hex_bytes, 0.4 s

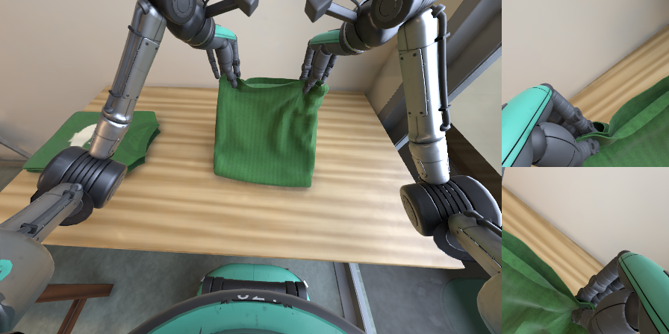R 133 224 402, -15 98 9, -13 -11 99, 0, tips 15 36 125, 21 52 126, 2 50 125, -13 47 122, -27 49 109. L -44 220 420, 15 98 9, -20 12 -97, 0, tips 16 -38 124, 22 -52 126, 3 -46 125, -12 -47 122, -28 -48 109. Base. Head 3 46. Camera 1248, -1 82 57, 100 1 0

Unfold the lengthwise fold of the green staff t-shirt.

82678C79B7CE7FF803FFF80080080080080080080080080080080080080080080081E87F79983380D7FAFFF800800800800800800800800800800800800800800800800800800800800
